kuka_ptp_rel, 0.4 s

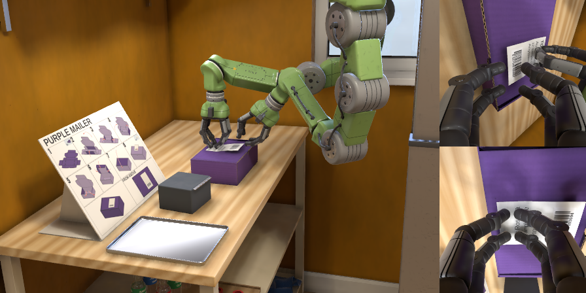R joints -17 9 55 39 134 127 -29, 561 -48 92, 3 0 -100, -100 -2 -3, 4, tips 18 -11 147, 18 10 147, -18 10 147, -18 -10 147. L joints -46 -12 23 111 122 108 3, 451 -45 122, 63 -8 -78, 78 -2 63, 19, tips 19 18 146, 18 -18 147, -18 -18 147, -18 17 146. Torso joints 729. Base. Camera -104 1612 656, 35 -89 -31, -93 -35 -4

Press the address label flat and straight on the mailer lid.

R: PTP_REL {A1 -0.02, A2 -0.06, A3 0.06, A4 0.03, A5 -0.03, A6 0.04, A7 -0.01}
R: GRIP(7.9)
L: PTP_REL {A1 0.05, A2 0.01, A3 -0.10, A4 -0.03, A5 0.12, A6 -0.20, A7 0.11}
